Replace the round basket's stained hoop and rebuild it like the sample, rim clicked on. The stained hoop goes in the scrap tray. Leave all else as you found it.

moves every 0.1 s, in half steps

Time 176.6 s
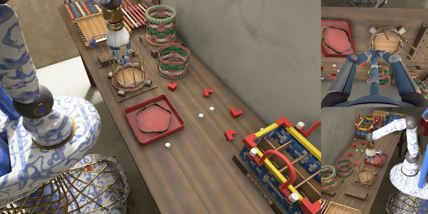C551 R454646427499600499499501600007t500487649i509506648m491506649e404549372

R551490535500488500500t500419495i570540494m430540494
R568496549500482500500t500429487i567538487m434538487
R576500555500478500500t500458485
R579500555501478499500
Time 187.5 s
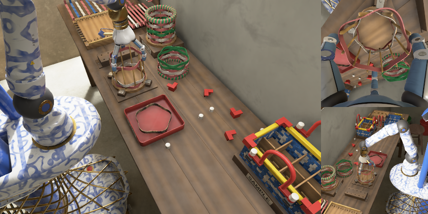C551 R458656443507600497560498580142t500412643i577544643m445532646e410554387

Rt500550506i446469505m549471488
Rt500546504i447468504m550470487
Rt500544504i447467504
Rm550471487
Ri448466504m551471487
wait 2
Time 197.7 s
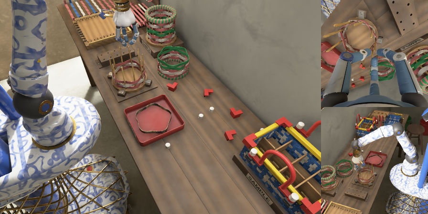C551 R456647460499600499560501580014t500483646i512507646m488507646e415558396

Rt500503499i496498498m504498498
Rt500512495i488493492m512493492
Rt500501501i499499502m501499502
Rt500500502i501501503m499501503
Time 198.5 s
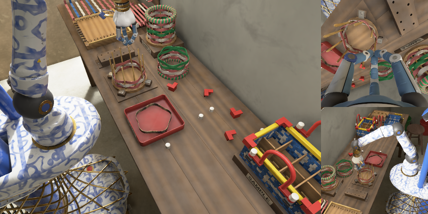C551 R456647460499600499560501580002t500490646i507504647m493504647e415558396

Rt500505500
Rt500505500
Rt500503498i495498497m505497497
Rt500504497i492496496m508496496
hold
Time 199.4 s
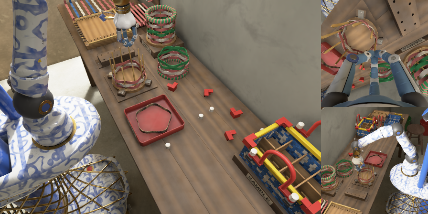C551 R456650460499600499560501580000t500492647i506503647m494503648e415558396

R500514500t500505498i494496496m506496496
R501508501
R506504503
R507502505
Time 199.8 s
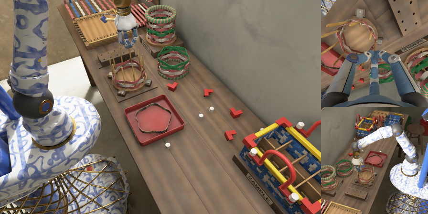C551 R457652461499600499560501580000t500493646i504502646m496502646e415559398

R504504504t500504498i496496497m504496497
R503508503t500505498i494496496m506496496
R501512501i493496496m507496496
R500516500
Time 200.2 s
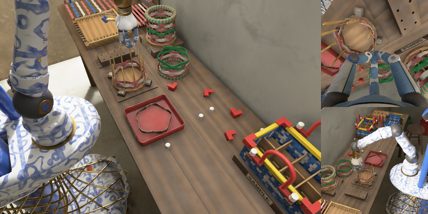C551 R457652461499600499560501580000t500494646i504502645m496501645e415559399

R499520499
hold
hold
R500512500
R499504499
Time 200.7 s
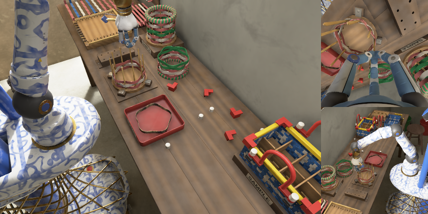C551 R457652461499600499560501580000t500494646i504502646m496501646e415559399

R499496499
R499490499i492496497m508496497
R500480500i492496496m509496496
R503474500t500504498i492496496m508497496
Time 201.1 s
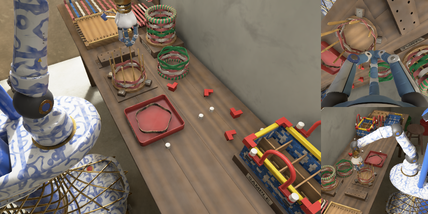C551 R457649461499600499560501580000t500493647i505502647m495502647e415559398

R518476500500494500500t500483505i512507504m489508504
R540480502500488500500t500445505i550530504m450530504
R572488505500478500500t500422495i570541494m430542494
R597496506500470500500t500430487i567539487m433539487
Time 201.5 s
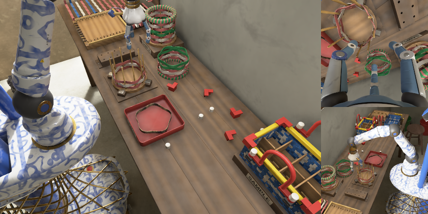C551 R469645462499600499549501587112t500432651i554531652m446531652e419561399

R609500507500468500500t500461486
R609500507500468500500t500483491m481511489
R610502506501468499500
R609506507501468499500
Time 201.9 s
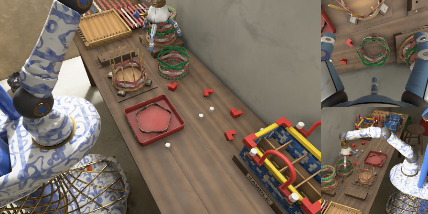C551 R490645464498600499529502596142t500406639i582547639m418547639e435573406

R596528508501470499500t500498499
R578550505501476499500
R548554502500486497500
R520548501
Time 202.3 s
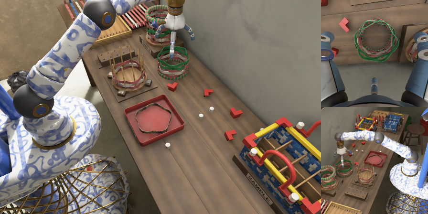C551 R507655465498600499511501599142t500403638i583548638m417548638e448588410

R503528500
hold
hold
hold
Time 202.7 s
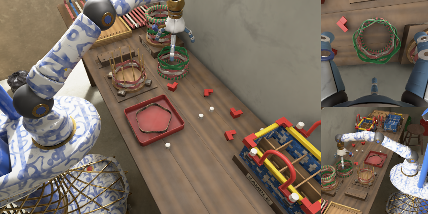C551 R507658465499600499512501599142t500404638i583548638m417548638e448588411

R499516501
R499534501
R499546501
R500546500
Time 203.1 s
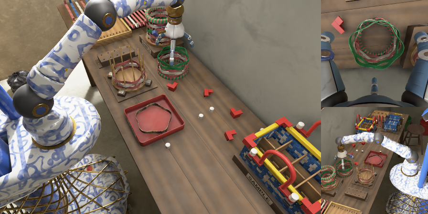C551 R507665465499600499512501599142t500404638i583548638m417548638e448589411

R500538500
R500526500
R500512500
hold
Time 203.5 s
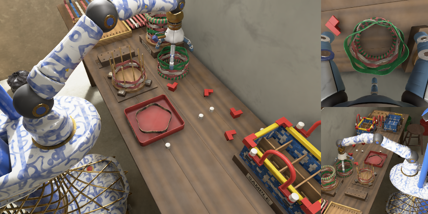C551 R507670465499600499512501599142t500404638i583548638m417548638e449591412

hold
Rt500505503i496498503m502499502
Rt500510506i492495506m507496505
Rt500513508i489494508m510494508
Rt500511506i489494506m511494507
Rt500509504i489494504m510494505
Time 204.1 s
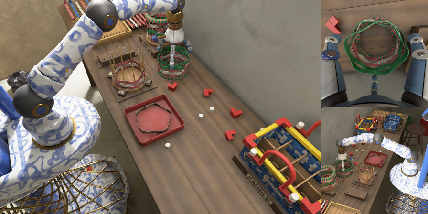C551 R507670465499600499512501599142t500416645i574543645m425543644e449590412

Rt500507501i489494501m511494502
Ri490494500m509495501
Rt500500499i499500501m502499501
Rt500501501i489494504m511494505
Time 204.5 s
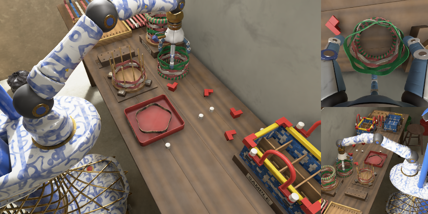C551 R507670465499600499512501599142t500420646i567538645m431539645e449590412

Rt500510504i478488506m523487507
Rt500517505i469482504m531482505
Rt500518505i470485504m530485505
hold
Rt500518504m529486504
hold
R500498500
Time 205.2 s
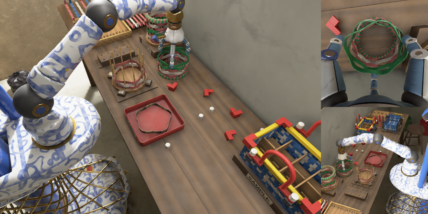C551 R507670465499600499512501599138t500420647i566536647m433537647e449590412

R500484500
R500466500
R499440499
R496420498
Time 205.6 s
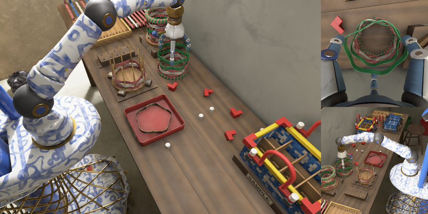C551 R507663465499600499512501599138t500420646i566536647m433537647e448589411

R478414490
R454422479
R429448469
R411478464
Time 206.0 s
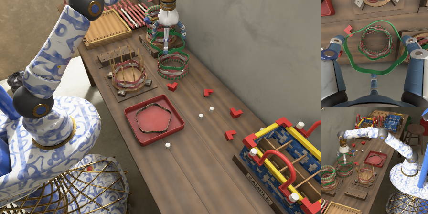C551 R498647461500600499512501599138t500420646i566536647m433537647e440575405

R403494461
R403500458
R402500460
R403500461
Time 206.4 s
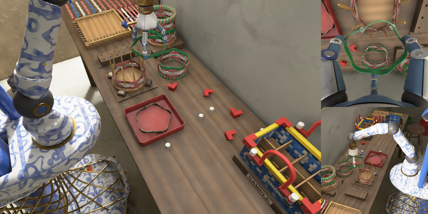C551 R477646452500600500512500599138t500420646i566536647m433537647e424560394

R406500461500500503500
R410500463
R428500471
R452500479t500519504i471486503m528485504
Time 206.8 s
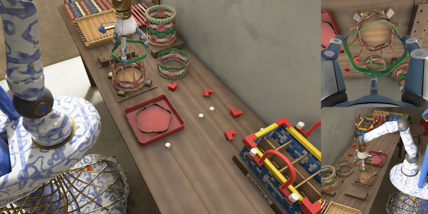C551 R458646444500600500512500599138t500420646i566536647m433537647e412553384

R476500492
R493500498
hold
hold
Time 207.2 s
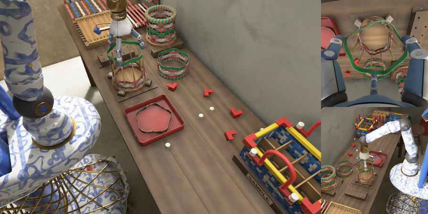C551 R455646443499600499512501599138t500420647i566536647m433537647e410552382

R500508500t500521504i469483503m531484504
R500516500497500500500t500522505i467482503m532483504
R501518499t500523505m533483504
R500516500i466482503
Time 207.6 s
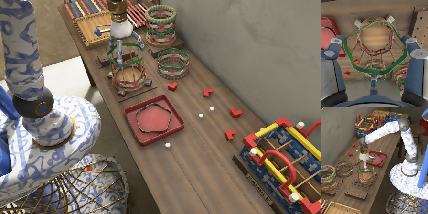C551 R455649443499600498512502599138t500420647i566536647m433537647e411553383

R500514500
R500514500
R499518499
R499520499499500501500
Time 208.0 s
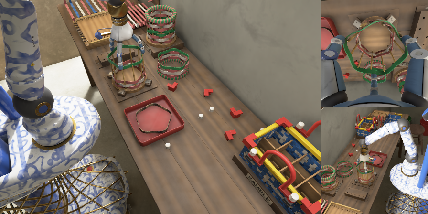C551 R454652443499600498512502599138t500421647i566536647m433537647e412553384

R500518500497500503500
R500516500
hold
R500506497m533481504
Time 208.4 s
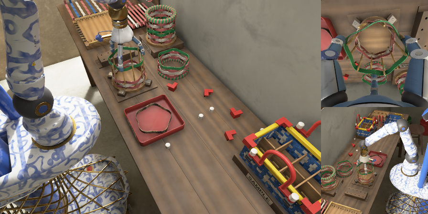C551 R454655443499600498512502599138t500421647i566536647m433538647e413554385

hold
hold
hold
hold
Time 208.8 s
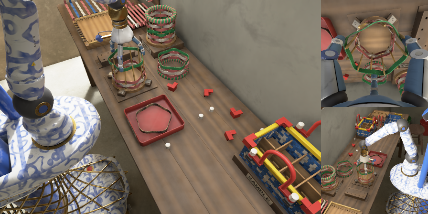C551 R455655443499600498512502599138t500421647i565536647m433538647e413554385

hold
hold
hold
hold
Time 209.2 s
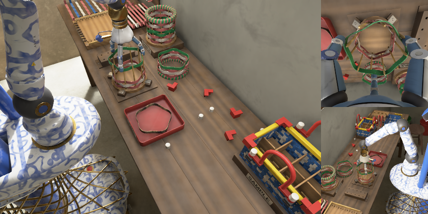C551 R455655443499600498512502599138t500421647i565536647m433538647e413554385

hold
hold
hold
hold
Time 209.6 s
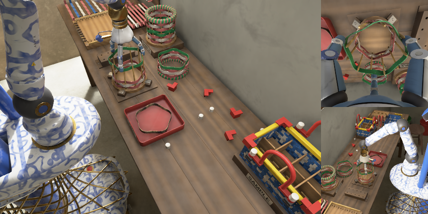C551 R455655443499600498512502599138t500421647i565536647m433538647e413554385

hold
hold
R499504499497498503500t500518504i473486503m526485504
Rt500507502i490495503m510494503
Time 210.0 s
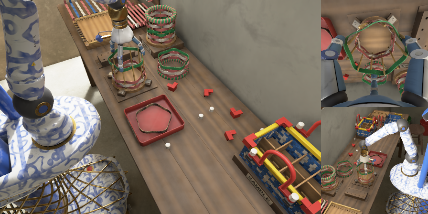C551 R454655443499600498511502599138t500421647i565537647m432538647e413554385

Rt500499500i501500500m500501500
R501504499t500499500m500501500
R504504502501498501500t500498500i502500500m499501501
R507502505503494497500t500498500i502500501m499501501
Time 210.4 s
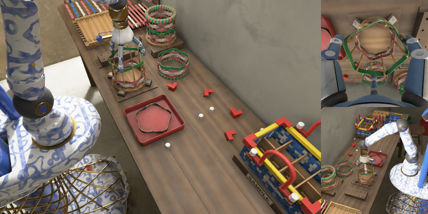C551 R455655443499600498510502599142t500418646i568538647m430539646e413554385

R511500506506492495500t500496499i505503499m496503499
R511500506506490495500t500490495i510507495m492506495
R510500505506490495500t500484489i516511489m488508491
R508500503506492495500t500489491i513509490
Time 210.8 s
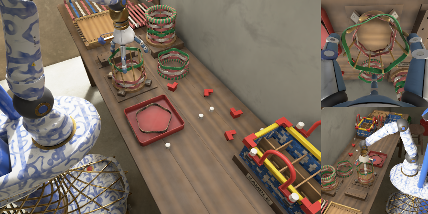C551 R457656444503600503503497600142t500409642i577544643m423544643e413553385

R506500503504496496500t500495495i507505494
Ri501501499
Rt500501501
hold
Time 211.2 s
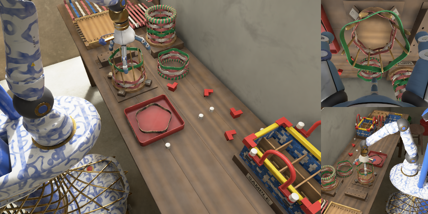C551 R458656445504600505501495600142t500403637i584548638m417547638e413553384

Rt500503503i496498503m503499502
R500500500500500497500t500509506i491495506m508496506
R500502500499500496500t500512508i487493508m511494508
Rt500512507i488493507m510494507
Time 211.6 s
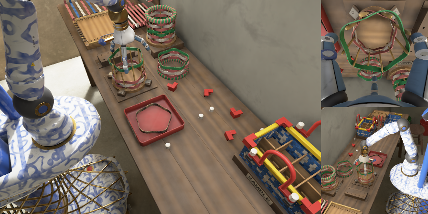C551 R458656445506600504501495600142t500411643i577544643m422545642e412553384

R500500500t500510504i490494504m511494504
Rt500500499i502501499m511494502
Rt500495497m509495501
Rm510494500
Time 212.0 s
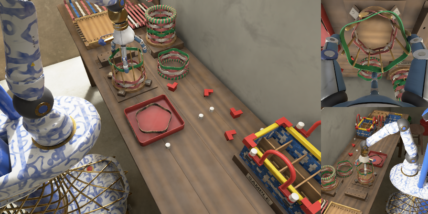C551 R458656445506600504501496600142t500414644i575543644m436537647e412553384

Ri502501499m510494500
Rm510494499
Rm510494500
Rt500516506i491495504m508495501
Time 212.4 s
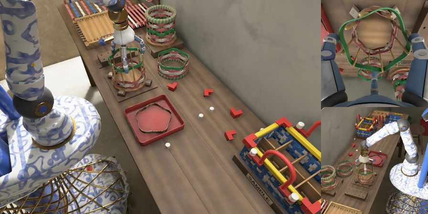C551 R458656445506600504501496600142t500411642i576544643m444532646e412553384

Rt500532509i470483509m526485500
Rt500545508i451472507m544475492
Rt500546505i446467504m550471487
Ri446466504m550472487
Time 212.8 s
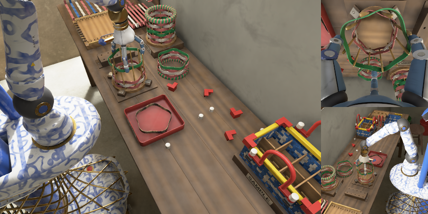C551 R458656444506600504501496600136t500420646i573544644m446530647e412553384

Rt500543504
Rm550473487
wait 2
R500498500497500503500
R503498500494500505500i446465503m551474487
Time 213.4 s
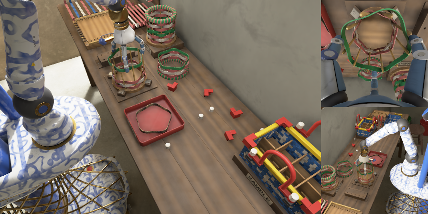C551 R458656444505600502501498600136t500420647i573545644m446531647e413553385

R504502499494500505500t500542504i447466504
R503506497496500504500
R502510496
R500514497497502503500
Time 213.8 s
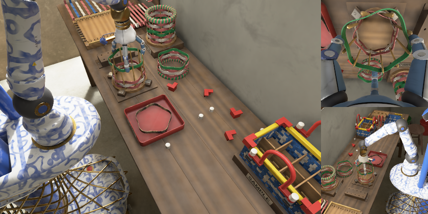C551 R458656444503600501501499600136t500421647i574545644m447532647e414554386

R500520497
R500522497
R500518497
Rt500540504i445466504m551473487
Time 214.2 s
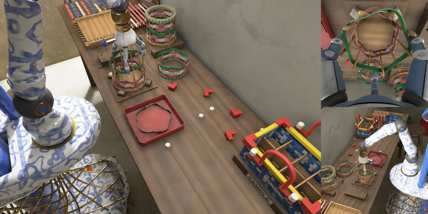C551 R458659444503600501501499600136t500421647i574545644m447532647e415555387

hold
hold
R503510494496500504500t500544503i438463501m555471483
R506514495493500504500i436462501m556471483
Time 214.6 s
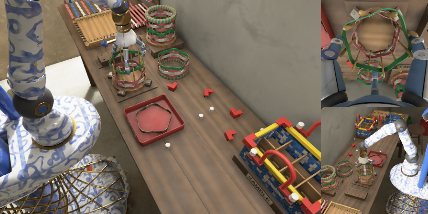C551 R459660444502600500501500600136t500421647i574545644m447533647e415555387

R505520493t500544503i438463501m556470482
R503528494i437463501e506508519
R500530494m556470482
R502532496
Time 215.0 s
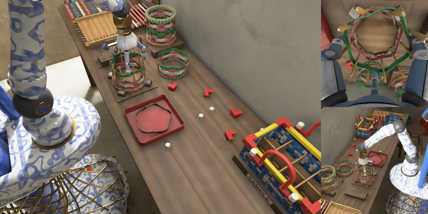C551 R459664444503600500501500600134t500423647i575546643m448531647e416556390

R500534494m556473483
R499534496
R499534496i435462502m556475483
R500532494
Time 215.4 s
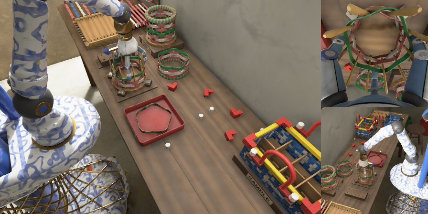C551 R459669444503600499501501600134t500423648i575546643m448531647e418557392

R502528496494502505500
R502524496493502507500t500540502i434462501m557475482
R502518496
Rt500547501i439463503m551469484
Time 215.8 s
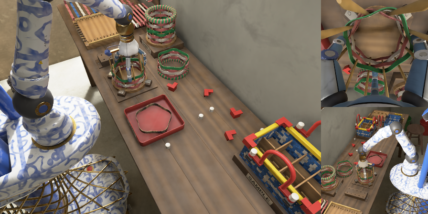C551 R459671444501600497501503600134t500424648i576546642m449531647e420558394

hold
R500514497
hold
R500508497
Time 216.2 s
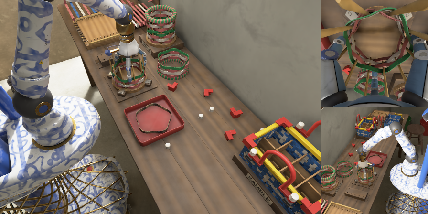C551 R459671444500600496500504600134t500424648i575546642m448530647e420559395

R500504497t500535503i454471508m540477492
Rt500512503i485491507m514492501
Rt500499500i501500500m500501500
Rt500499500i501500499m499500500
R500502497t500499500i501500499m499500500
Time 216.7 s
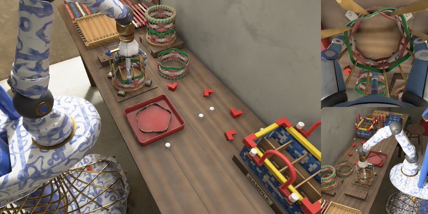C551 R459672444500600496501504600140t500422647i578548641m446532647e420559394

R500488497t500498500i501500499m499500500
R500468497t500495500i504501497m494503501
R500444500t500490496i511504492m482510500
R500424500t500486492i515507489m475514493
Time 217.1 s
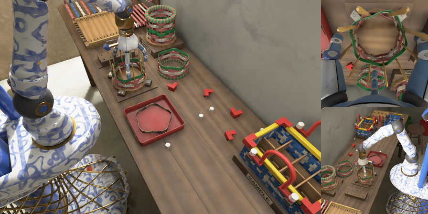C551 R459662444500600496501504600142t500414646i584550637m434538648e418557391

R499414499t500487491i514506490m478512490
R499416499t500492494i507503495
R500436500503500500500i501500499
R501462499506500500500i497498502
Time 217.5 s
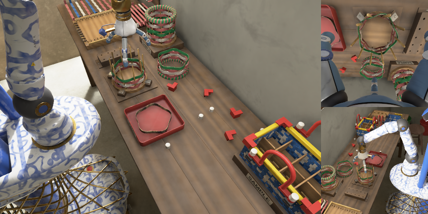C551 R459646444500600498501502600142t500404638i593554631m418547638e413554385

R501482499504500502500i496498503
Ri496498503
Ri496498502
Ri496497503
Ri496497503
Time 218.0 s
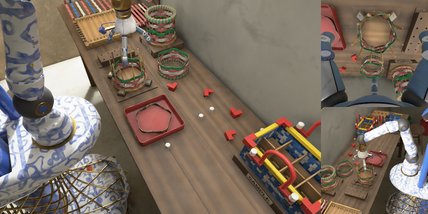C551 R459645443499600499501501600142t500404638i587550634m417548638e412553384

Ri496498503
Ri496498503
hold
Ri499499501
Rt500503502i499499502m501500501
R500500506t500508506i494496505m506497505
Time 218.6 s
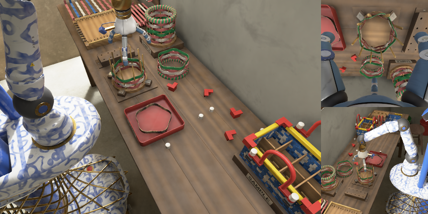C551 R459645443499600499501501600142t500405638i583548638m417548638e412553384

R499502514t500512508i489494508m509495507
R498502518t500512507i488493508m510494508
R498502515t500511503i489494505m510494505
R498500515t500509501i489494502m511494503
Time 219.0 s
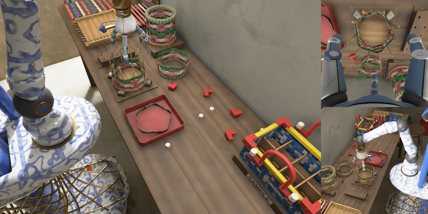C551 R459646447499600499501501600142t500418647i572542646m427542645e413554386

R499500517i491495501m511493501
R499502517t500502500i490494500m510494500
R498502515t500502500i490494500m510494500
R498500515t500505500i490494500m510494500
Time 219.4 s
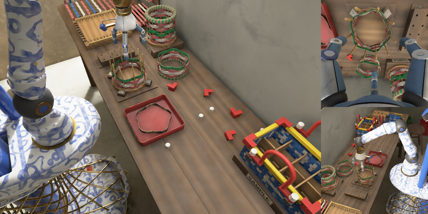C551 R458646450499600499501501600126t500424647i559534647m440534647e415555388

R499502517t500510500i490494500m511494500
R499502517t500510500i490494500m510494500
R499500517t500510500i490494500m510494500
R498500515t500509500i490494500m510494500
